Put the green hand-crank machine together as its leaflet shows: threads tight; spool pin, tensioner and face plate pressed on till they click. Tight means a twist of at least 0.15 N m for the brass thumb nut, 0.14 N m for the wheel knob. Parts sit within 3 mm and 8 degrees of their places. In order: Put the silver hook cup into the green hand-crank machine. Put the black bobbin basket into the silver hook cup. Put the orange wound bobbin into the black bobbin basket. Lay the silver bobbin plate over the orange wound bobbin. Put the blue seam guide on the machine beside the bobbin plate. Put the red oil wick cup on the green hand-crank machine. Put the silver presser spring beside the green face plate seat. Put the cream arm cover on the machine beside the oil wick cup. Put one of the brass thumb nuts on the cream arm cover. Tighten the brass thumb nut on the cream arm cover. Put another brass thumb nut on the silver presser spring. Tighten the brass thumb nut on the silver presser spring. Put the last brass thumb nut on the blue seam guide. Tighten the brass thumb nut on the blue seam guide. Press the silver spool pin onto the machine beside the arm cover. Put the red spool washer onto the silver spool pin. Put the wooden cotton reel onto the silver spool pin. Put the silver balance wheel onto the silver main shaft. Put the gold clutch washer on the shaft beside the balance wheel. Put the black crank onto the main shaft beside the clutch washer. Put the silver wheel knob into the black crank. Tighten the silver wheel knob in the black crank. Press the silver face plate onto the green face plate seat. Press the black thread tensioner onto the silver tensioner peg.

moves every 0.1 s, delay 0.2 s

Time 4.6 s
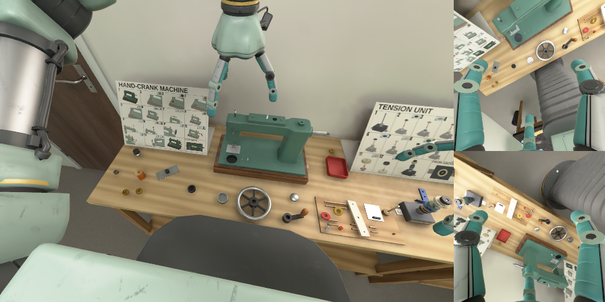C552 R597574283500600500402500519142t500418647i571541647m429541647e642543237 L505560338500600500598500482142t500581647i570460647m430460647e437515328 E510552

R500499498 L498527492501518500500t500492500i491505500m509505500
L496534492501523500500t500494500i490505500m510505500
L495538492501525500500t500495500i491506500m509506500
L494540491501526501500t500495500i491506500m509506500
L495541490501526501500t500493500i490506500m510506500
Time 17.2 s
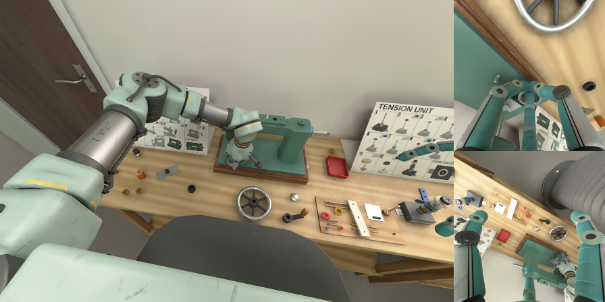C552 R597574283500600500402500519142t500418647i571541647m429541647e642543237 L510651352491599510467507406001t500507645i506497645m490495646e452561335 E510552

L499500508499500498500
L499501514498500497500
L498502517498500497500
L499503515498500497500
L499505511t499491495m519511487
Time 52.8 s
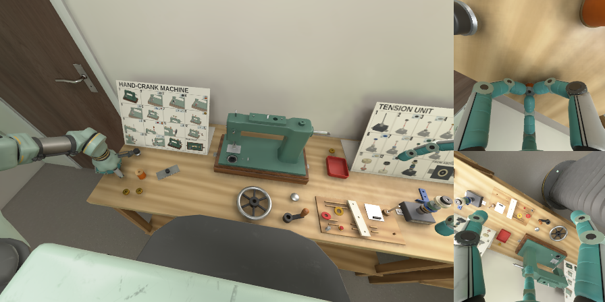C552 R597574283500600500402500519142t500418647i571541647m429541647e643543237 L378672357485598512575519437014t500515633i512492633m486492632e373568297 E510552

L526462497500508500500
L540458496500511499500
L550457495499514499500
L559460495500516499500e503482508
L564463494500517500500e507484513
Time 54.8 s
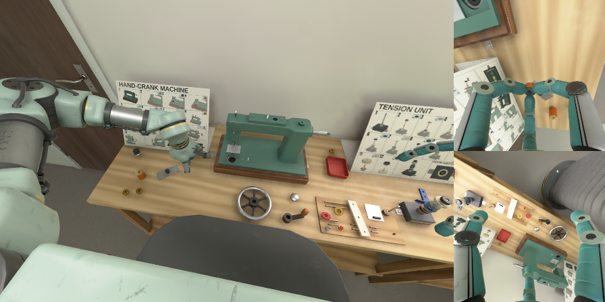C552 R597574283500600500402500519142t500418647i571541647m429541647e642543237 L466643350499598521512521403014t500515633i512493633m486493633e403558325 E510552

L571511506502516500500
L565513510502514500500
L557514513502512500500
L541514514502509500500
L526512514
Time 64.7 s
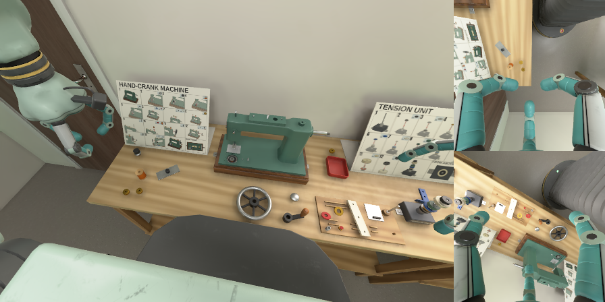C552 R598575284500600500402500519137t500423647i566538647m434538647e643543237 L426575316499600500534500406040t500528633i524486633m476486633e366532284 E510552

R523548531501509504500t500506500i491495500m509495500
R527555532502511504500t500505500i491495500m509495500
R530558529502512504500t500506500i490494500m510494500
R532561526502513504500t500507500i490494500m510494500
R533562522502513504500t500508500i490494500m510494500
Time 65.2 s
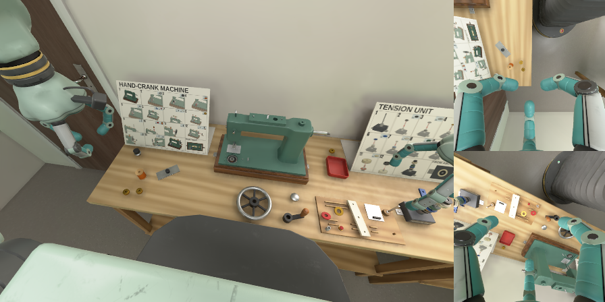C552 R605591295496600501404496528106t500436647i552530647m448530647e643549237 L426575316499600500534500406040t500528633i524486633m476486633e365532284 E510552

R534564519502513505500t500508500i490494498m510494498
R534564515501513505500t500508500i490494494m510494494
R534565511501513505500t500508500i490494490m510494490
R535565507501513504500t500508500i489494488m511494488
R535566503501513504500t500512494i490494492m510494492
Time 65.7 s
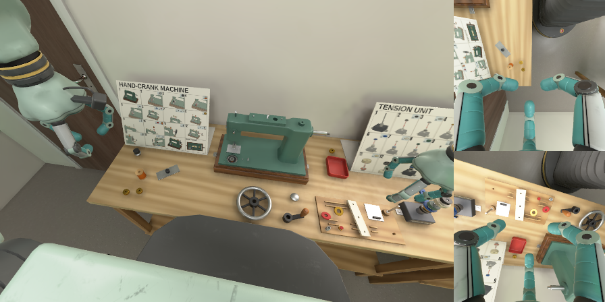C552 R618616303490599503411489544072t500449647i535520643m465520643e643557234 L425575316499600500534500406040t500528633i524486633m476486633e365532284 E510552

R534566498501513504500t500512490i491495496m509495496
R533566494501513505500t500512488i492495499m508495499
R529563490500512504500t500511491i495497499m505497499
R525559489500510504500t500509496i496498500m504498500e497517503
R518548490500508503500t500506499i498499500m502499500
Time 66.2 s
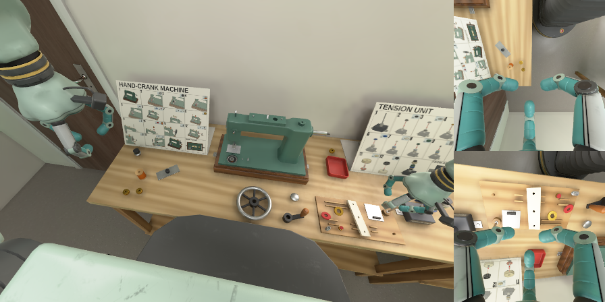C552 R631642304483598505421483559038t500467635i521512633m479512633e643564232 L425575316499600500534500406040t500528633i524486633m476486633e365532284 E510552

R512537492t500505500
R506523495t500504500
R502512497t500504500
hold
hold
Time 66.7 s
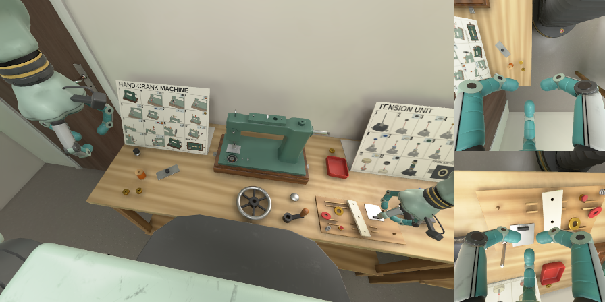C552 R637658301480598507427481565027t500477633i518510633m482510633e642569233 L425575316499600500534500406040t500528633i524486633m476486633e365532284 E510552

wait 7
R500499500
hold
hold
hold
hold
R500502499
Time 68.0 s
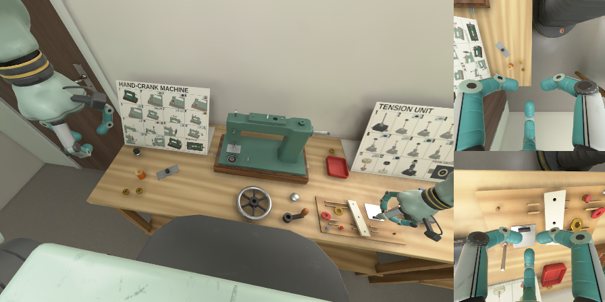C552 R637659301481598507427481565026t500479633i518510633m482510633e642570234 L425575316499600500534500406040t500528633i524486633m476486633e365532284 E510552

R501506498
R501513498501501500500
R501520498
R501523498
R500523498
R500518498
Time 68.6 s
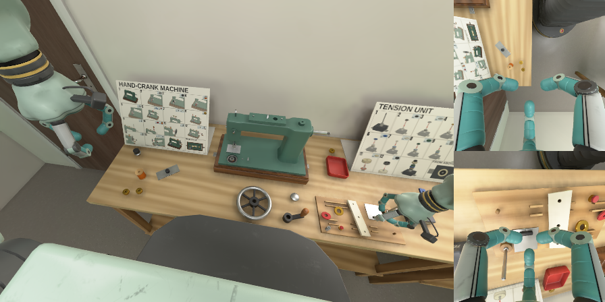C552 R638664301481598508427481566026t500479633i518510633m482510633e641572234 L425575316499600500534500406040t500528633i524486633m476486633e365532284 E510552

R500513499
hold
R499503499
R499501499
hold
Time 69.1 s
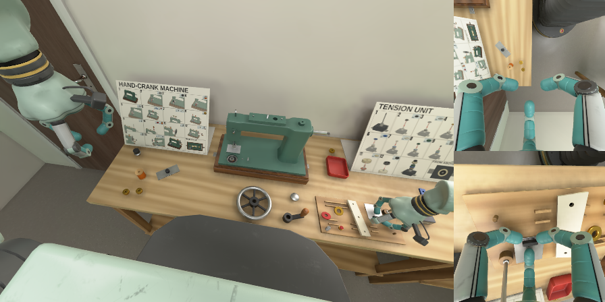C552 R638670300481598508427480566026t500479632i518510633m482510633e640575236 L425575316499600500534500406040t500528633i524486633m476486633e365532284 E510552

hold
Rt500503501i495497500m505497500
hold
Rt500503501i495497500m505497500
Rt500503501i495497500m505497500
Rt500503501i495497500m505497500
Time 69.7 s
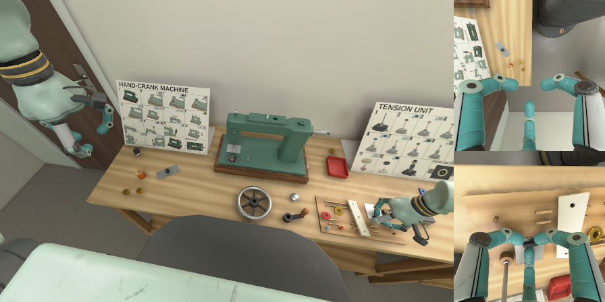C552 R638670300481598508427481566017t500483632i514508633m486508633e640576236 L425575316499600500534500406040t500528633i524486633m476486633e365532284 E510552

Rt500503501i495497500m501500500
Rt500503501i499500499m500500499
Rt500504501
Rt500500499i496499498m504498498
Rt500502498i492496496m508495495
Rt500505496i489494493m512493492
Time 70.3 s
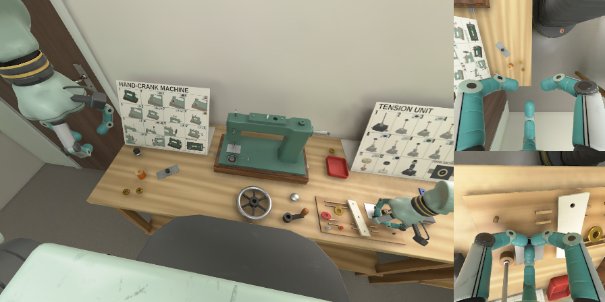C552 R638670300481598508427481566009t500488632i510506633m487507633e640576236 L426575316499600500534500406040t500528633i524486633m476486633e365532284 E510552

Rt500506496i489495492m512493491
Ri490498494
Rt500504497i492501495m511493492
Rt500505497i491500495
Rt500504497i492501496m510493493
Rt500503498i494503497m508494494
hold
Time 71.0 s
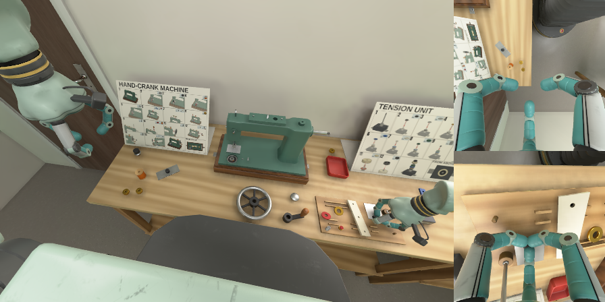C552 R638670300481598508427480566005t500489631i507501631m489507633e640576236 L425575316499600500534500406040t500528633i524486633m476486633e365532284 E510552

Ri493503497
R499498499m508493494
R499496499
R499492499
R498485500501499500500
R495479500501495499500
R489476500502490498500i493504497m509492493
R482476501503485498500
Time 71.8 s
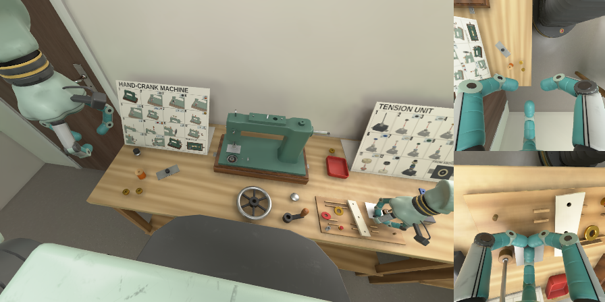C552 R637668300481598508427480565005t500489631i507501631m488506633e640575236 L425575316499600500534500406040t500528633i524486633m476486633e365532284 E510552

R477479501505480497500t500504497i491504496m510492492
R473481502505477497500t500505497i490503495m510491492
R471483502506475497500
R470483502505474497500
R469484502505474497500i491497493m512494491
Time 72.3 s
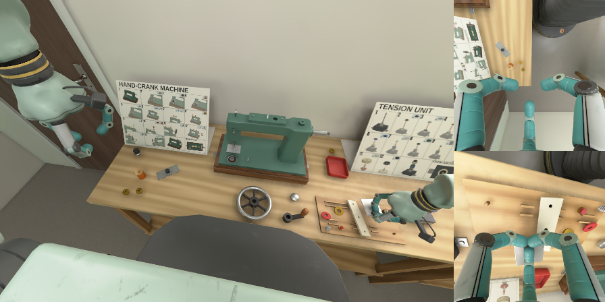C552 R630660301482598509413480546005t500489631i507501631m488506633e641571233 L425575316499600500534500406040t500528633i524486633m476486633e365532284 E510552

R469484502505474497500
R469484503505474496500
R469484502505474496500
R469485503506474496500i491500495
R469485502505474497500m512493492
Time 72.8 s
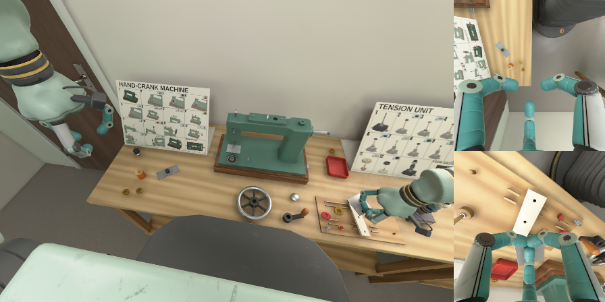C552 R619655303484598509402483512005t500489631i507500630m489507633e642569234 L425575316499600500534500406040t500528633i524486633m476486633e365532284 E510552

R469486502505474497500
R469486503505474496500
R469486503505474496500m511492491e497499516
R469487503504474496500
R469486503504474496500
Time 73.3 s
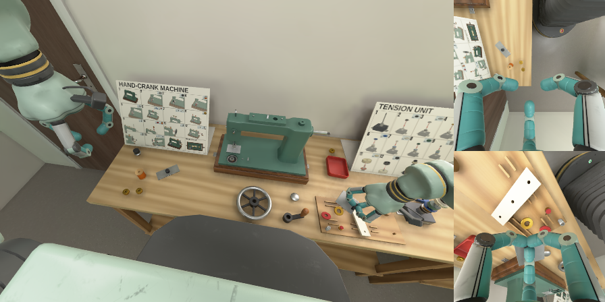C552 R607650304486598511404489476005t500489631i507500631m489507633e642569236 L425575316499600500534500406040t500528633i524486633m476486633e365532284 E510552

R469487503504474496500i491501495
R468487503504474496500
R468487503504474496500
R468488503504474496500
R469488503504474496500
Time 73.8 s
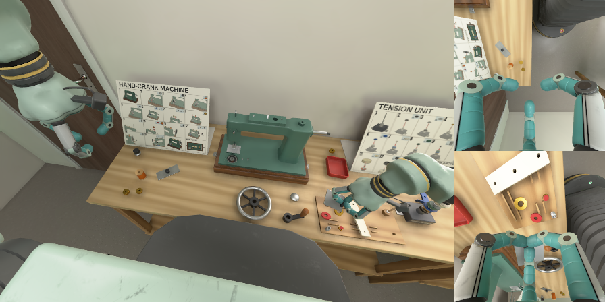C552 R595645306488599511417496444004t500489631i507500631m489507633e641569242 L425575316499600500534500406040t500528633i524486633m476486633e365532284 E510552

R469489503504473496500
R469488503504474496500m511491491
R468489503503474495500
R468489503503474495500i491502495
R468490503503474495500
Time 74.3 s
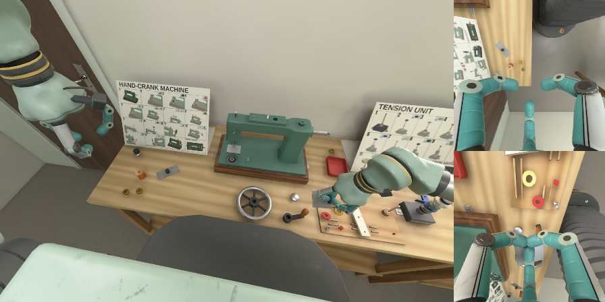C552 R583641308489599512442504419004t500489631i507500631m488506633e638570251 L425575316499600500534500406040t500528633i524486633m476486633e365532284 E510552

R468489504503474496500e486495533
R468490504503474496500
R469489504503474495500
R469490504503474495500
R469490504503474495500
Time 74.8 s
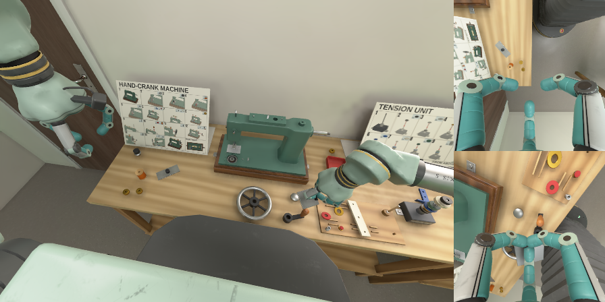C552 R570638310492599513474510404004t500489631i506500631m488506633e634569263 L426575316499600500534500406040t500528633i524486633m476486633e366532284 E510552

R468491504503474495500
R468491504502474495500m511491490
R468491504502474495500i491503495
R468492505502474495500
R468492505502473495500
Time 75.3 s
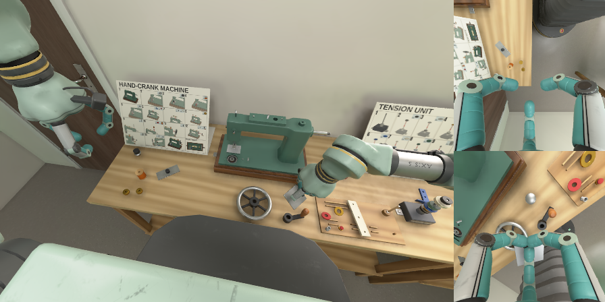C552 R558634312494599513510514401004t500489631i506500631m488506633e627567276 L426575316499600500534500406040t500528633i524486633m476486633e366532283 E510552

R469492505502473495500
R469492505502474495500
R469493505502474495500m511490490
R468493506502474495500
R468494507502474495500
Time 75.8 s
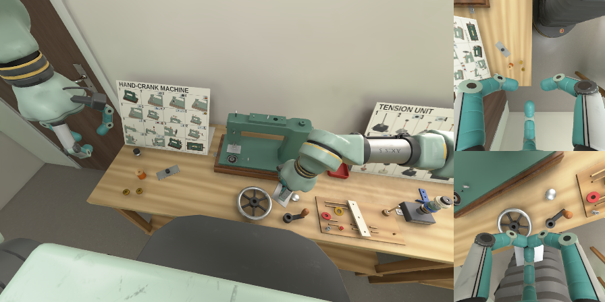C552 R546632315496599514545514412004t500489631i506500630m488506633e617563289 L426575316499600500534500406040t500528633i524486633m476486633e366532283 E510552

R469495508501474495500i491503496
R470496509501474495500
R470497510501474495500
R471499511501474495500
R471501513501474495500
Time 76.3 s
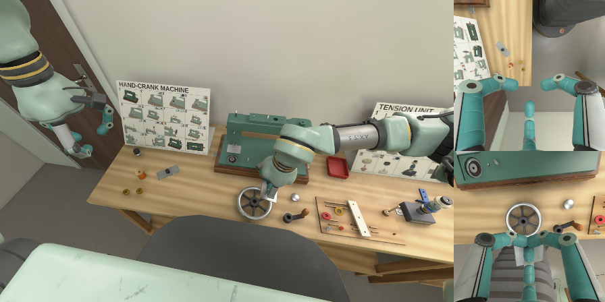C552 R534630318498599515573511433004t500489631i506500631m488506633e604559300 L426575316499600500534500406040t500528633i524486633m476486633e366532283 E510552

R472502515502474495500
R474504516501474495500
R475505518501474494500
R476506519501474494500
R477508520501474494500
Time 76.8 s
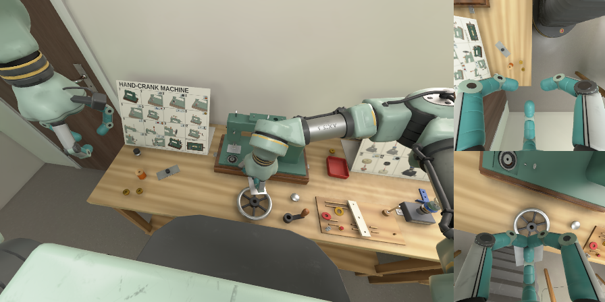C552 R523632324500599516593506463004t500489631i506500631m488506633e591555307 L426575316499600500534500406040t500528633i524486633m476486633e366532283 E510552

R479509521501474495500
R480510521500474495500i491504496
R482510522500474494500
R482511522500474494500
R483511523501474494500
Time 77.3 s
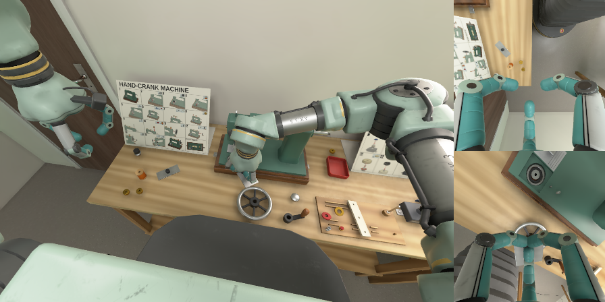C552 R514635333502599516600498497004t500489631i506500631m488506633e579553312 L426575316499600500534500406040t500528633i524486633m476486633e366532283 E510552

R483512523501474494500
R484512524500474494500i492499494m512494492
R485513524500474494500
R485513524500474494500
R486513524500474494500
